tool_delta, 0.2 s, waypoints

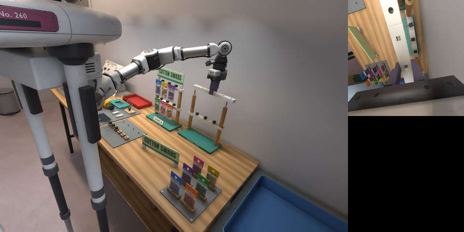R 240 274 877, -3 100 1, 72 2 70, 27. Base. Camera 1404, 4 45 89, 100 -10 0

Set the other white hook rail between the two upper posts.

R523528509500500500473 B500500500
